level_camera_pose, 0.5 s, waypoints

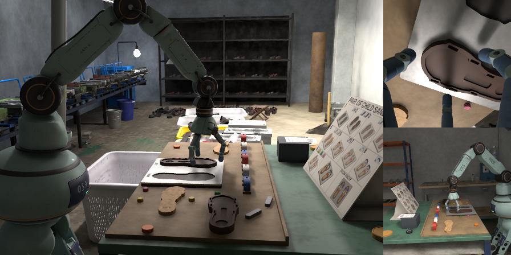R 39 387 1312, -2 100 1, -99 -2 17, 101, tips 0 -58 147, 51 29 147, -50 29 147. Base. Camera 1299, 0 21 98, 100 1 0
R510597578498600501401498517101t500500500i500500500m500500500 B500500500

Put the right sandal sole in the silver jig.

R510591575499600501404498527101t500499500
